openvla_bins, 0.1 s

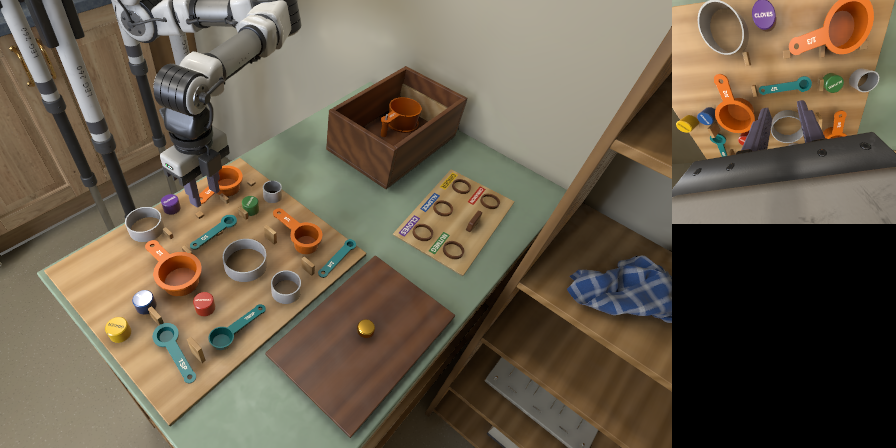R -248 -59 865, -7 65 76, 58 -60 56, 37. Base. Camera 770, 7 -65 -76

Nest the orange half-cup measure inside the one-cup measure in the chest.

112 142 121 128 133 132 86 128 128 128
